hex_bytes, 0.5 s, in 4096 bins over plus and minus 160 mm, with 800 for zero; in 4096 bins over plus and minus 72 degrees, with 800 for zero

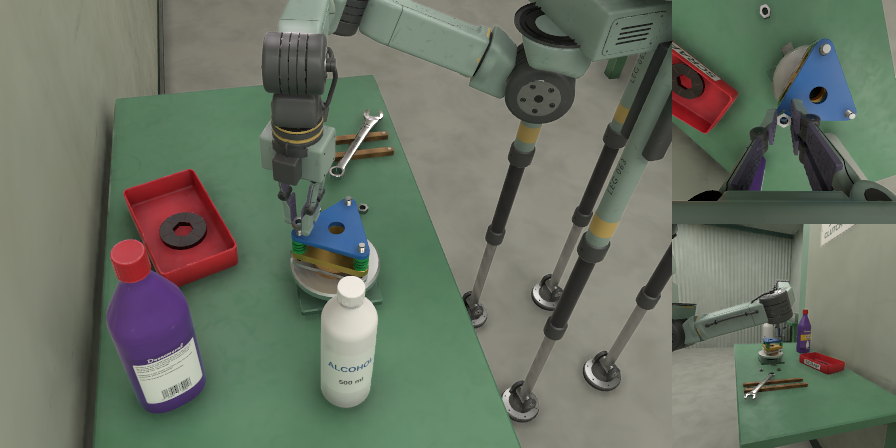R -37 663 636, 0 100 0, 94 0 -34, 17. Base. Camera 816, 1 73 68, 100 -2 0

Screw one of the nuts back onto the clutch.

7FF80387C800800800E5A800800800
